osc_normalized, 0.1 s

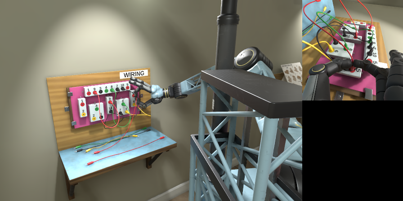R -342 812 1000, -98 12 -14, -15 -8 99, 0, tips 0 -13 156, 30 110 168, 0 10 158, -30 112 167. Base. Camera -343 -390 1342, 8 95 -29, 100 -9 -1

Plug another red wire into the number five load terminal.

[0.000, 0.000, 0.000, 0.000, 0.000, 0.000, 0.73, 0.000, -0.007, 0.001, 0.000, 0.020, -0.015, 0.000, 0.013, 0.002, 0.000, 0.014, -0.011, 0.000, 0.000, 0.000]
